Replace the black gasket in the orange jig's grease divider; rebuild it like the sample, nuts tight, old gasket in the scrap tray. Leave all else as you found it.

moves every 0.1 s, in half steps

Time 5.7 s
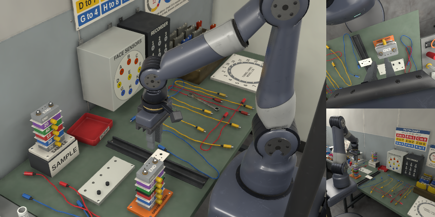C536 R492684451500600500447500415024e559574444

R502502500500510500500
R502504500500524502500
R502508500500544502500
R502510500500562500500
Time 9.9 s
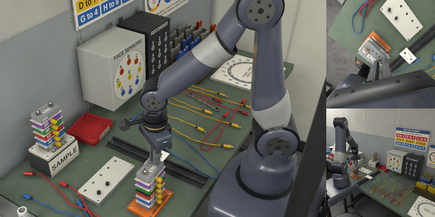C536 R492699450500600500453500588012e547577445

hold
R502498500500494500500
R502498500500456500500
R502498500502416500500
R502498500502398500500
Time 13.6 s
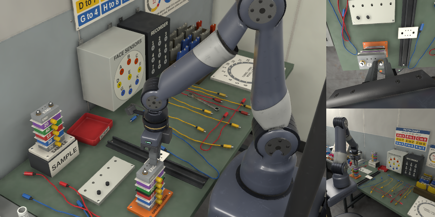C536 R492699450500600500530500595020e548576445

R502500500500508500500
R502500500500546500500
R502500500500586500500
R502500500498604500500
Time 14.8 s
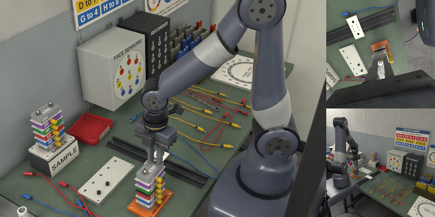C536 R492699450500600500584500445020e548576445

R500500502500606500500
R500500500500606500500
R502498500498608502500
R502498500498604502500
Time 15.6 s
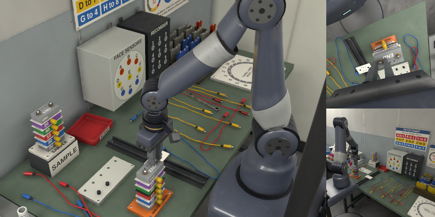C536 R492699450500600500434500425020e548576445

R502498500500606500500
R500500500500606500500
R502500500500606500500
R502498500498608502500
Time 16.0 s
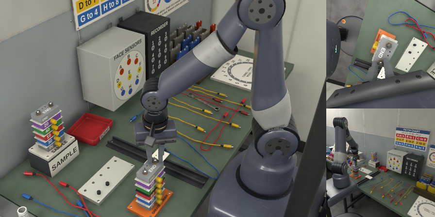C536 R492699450500600500400500496020e547576445

R500498500500606502500
R502500502500608500500
R502500500498598500500
R502500500500564502500
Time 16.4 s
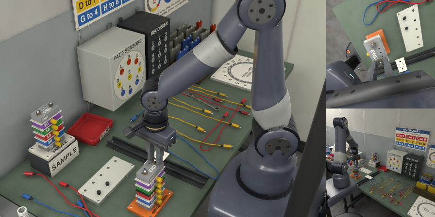C536 R492699450500600500426500567020e548576445

hold
R500498502500502500500
R500498502500500500480
hold
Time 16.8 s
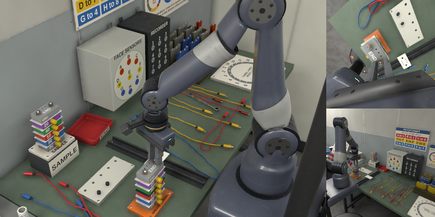C536 R492699450500600500433500574020e548576445

hold
R502500500
R502500500500492500500
R502500500500454500500
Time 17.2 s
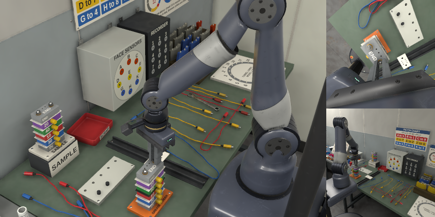C536 R492699450500600501431499573012e548576445

R502500500500414500500
R502500500500398498500
R502500500500394498500
R502500500500394500500
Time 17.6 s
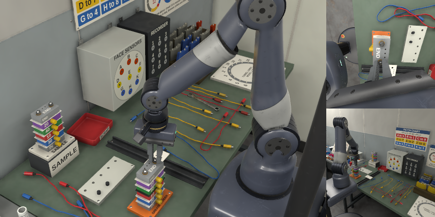C536 R492699450500600500401500511012e548576445

R502500500500392500500
R502500500502392498500
R502500500502394500500
R502500500500396500500
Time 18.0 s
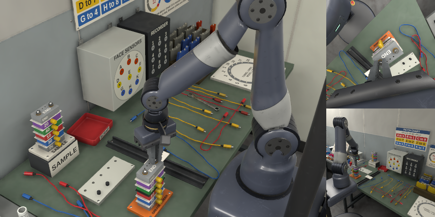C536 R492699450500600500418500443012e548576445

R502500500500394498500
R502500500500394498500
R502500500500396500500
R502500500502392500500
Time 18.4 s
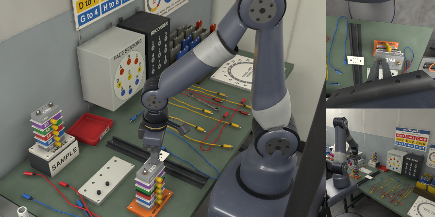C536 R492699450500600500494500400012e548576445

R502500500502394498500
R502500500502394498500
R502500500500394500500
R502500500500394500500
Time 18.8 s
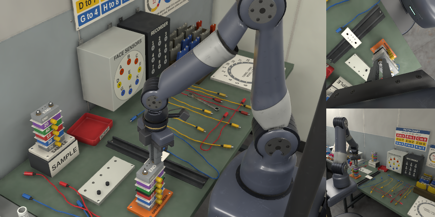C536 R492699450500600500560500420012e548576445

R502500500502394500500
R502500500502394500500
R502500500502392498500
R502500500500392498500
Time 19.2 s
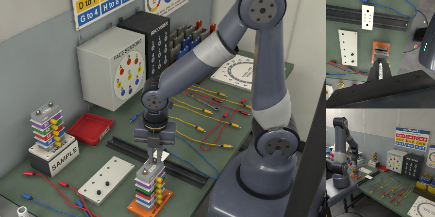C536 R492699451500600500600500497012e548576445

R502500500500392500500
R502500500500394500500
R502500500500394500500
R502500500502394500500
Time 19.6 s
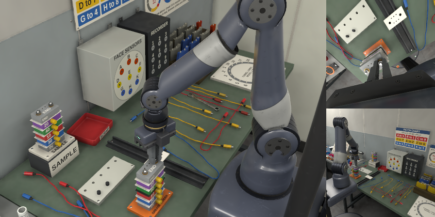C536 R492699450500600500571500570012e548576445

R502500500502400500500
R502500500500438498500
R502500500500478498500
hold
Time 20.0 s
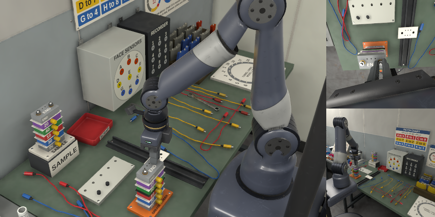C536 R492699450500600500531500595012e548576445

R502500500500500500500
hold
R502500500500500500510
R502500500500500500508
hold
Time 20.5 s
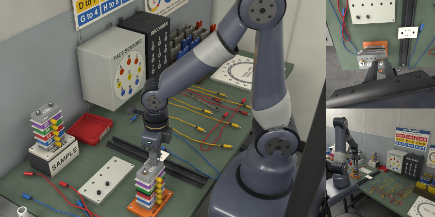C536 R492699450500600500530500595020e548576445

hold
R500498500500508500500
R500498500500546500500
R502500502500584500500
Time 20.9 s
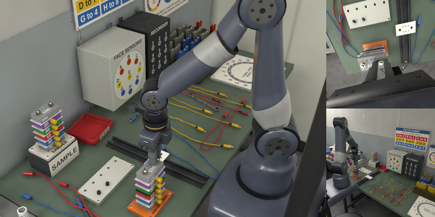C536 R492699450500600500544500590020e548576445

R502500502500604502500
R502500500500606502500
R502498500498608500500
R500498500498606500500
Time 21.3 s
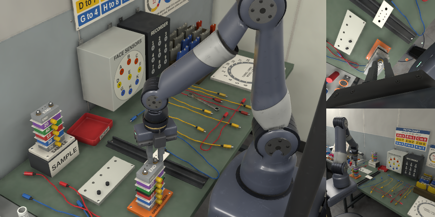C536 R492699450500600500598500522020e548576445

R500500502500604500500
R502500500500606500500
R502500500500608502500
R502498500500604502500
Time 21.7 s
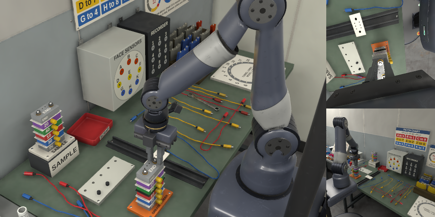C536 R492699450500600500584501445020e548576445

R502498500498606500500
R500500502498606500500
R500500502500606500500
R502500500500608500500
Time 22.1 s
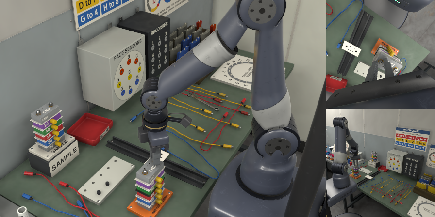C536 R492699450500600500519500402020e548576445

R502500500500606502500
R502500500500608502500
R502498500498608502500
R502498502498606500500
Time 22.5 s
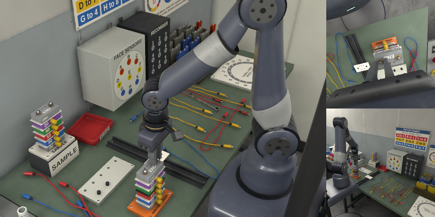C536 R492699450500600500441500419020e548576445

R502500502498606500500
R500500500500604500500
R500498500500604500500
R502498500500604502500
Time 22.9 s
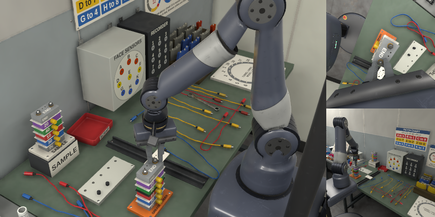C536 R492699450500600500401500485020e548576445

R502500500500606502500
R502500500500606500500
R500500502498608500500
R502500502498598502500
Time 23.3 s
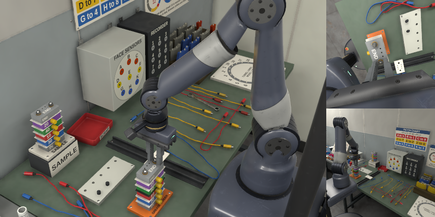C536 R492699450500600500421500561020e548576445

R502498500500562502500
hold
R500500500500502500500
R502500502500500500480
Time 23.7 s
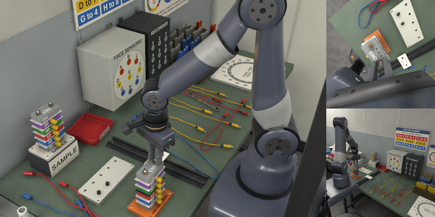C536 R492699450500600500433500574020e548576445

hold
hold
hold
R500500500500492500500
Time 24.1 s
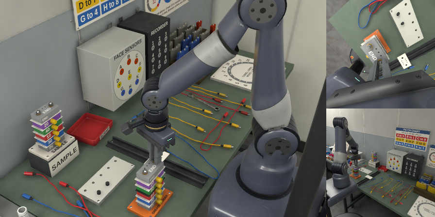C536 R492699451500600500432500574012e548576445

R500500500500456500500
R500500500500416500500
R500500500500396500500
R502500500502394500500
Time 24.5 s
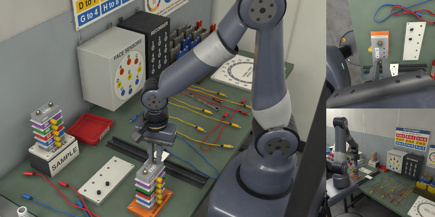C536 R492699451500600500402500520012e548576445

R502500500502396500500
R502500500502396498500
R502500500500394498500
R502500500500394498500
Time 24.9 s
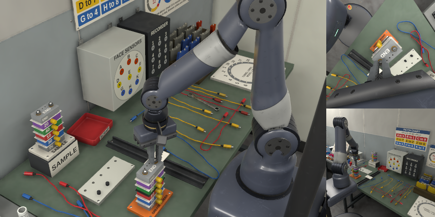C536 R492699451500600500417500444012e548576445

R502500500500392500500
R502500500500394500500
R502500500502394498500
R502500500502392498500
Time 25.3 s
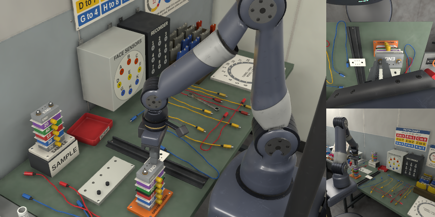C536 R492699450500600500474500404012e548576445

R502500500502394500500
R502500500500392500500
R502500500500394498500
R502500500502392498500
